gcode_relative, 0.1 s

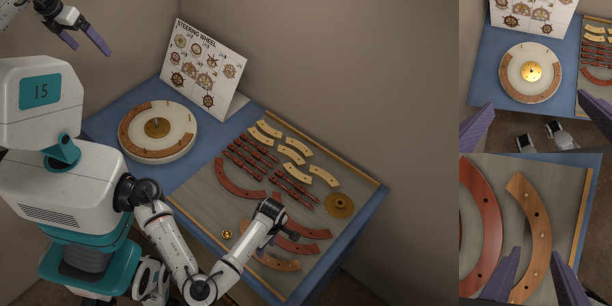R 100 -592 73, 0 0 -100, -87 49 0, 46. L 417 51 529, 27 -25 -93, -23 -95 19, 128. Base. Camera -451 -595 1311, 59 14 -80, 23 -97 0

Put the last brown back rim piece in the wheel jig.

T1 G91 G1 X-1.2 Y5.0 Z-2.6
